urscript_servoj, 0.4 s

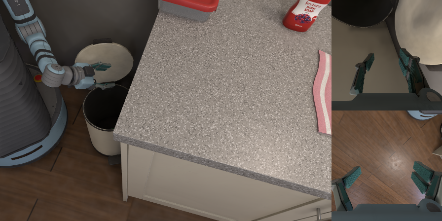R joints 68 21 46 9 -115 -16, 521 -388 726, 0 0 -100, 0 100 0, 120. L joints -5 3 106 -52 -100 63, 269 415 548, -6 82 -58, -95 14 29, 65. Torso joints 89. Camera 874 183 1432, -36 35 -87, 52 85 13
servoj([1.1890, 0.3749, 0.7987, 0.1508, -2.0091, -0.2859]) # right
rq_move(0) # right
servoj([-0.0865, 0.0605, 1.8502, -0.9139, -1.7497, 1.0940]) # left
rq_move(118) # left
set_torso([0.089])

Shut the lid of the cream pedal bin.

servoj([1.1866, 0.3755, 0.8052, 0.1527, -2.0118, -0.2849]) # right
servoj([-0.2080, 0.0844, 2.2370, -1.1566, -1.8541, 0.9413]) # left
rq_move(135) # left
